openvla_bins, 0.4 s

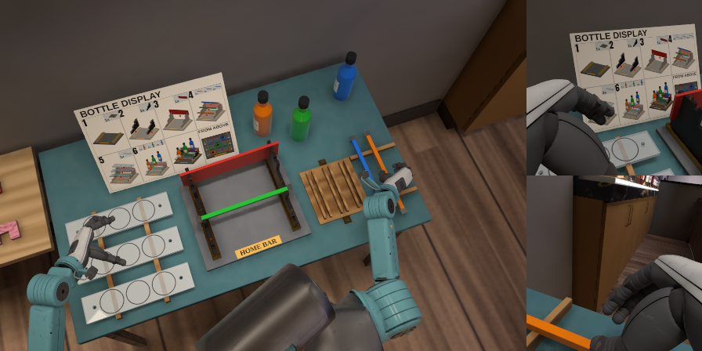R 382 -15 1539, -9 -25 96, 93 -37 -1, 25, tips 15 27 124, 21 67 125, 5 67 126. L -372 164 1282, 59 8 80, 36 86 -35, 96, tips 15 12 123, 21 -106 124, 4 -106 125. Base. Camera 1493, 1 -38 -93

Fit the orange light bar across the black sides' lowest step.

128 128 131 128 128 128 68 128 128 128 128 128 128 128 128 128 128 128 128 128 128 128 255 128 128 128 128 128 128 128 128 128 128 128 128
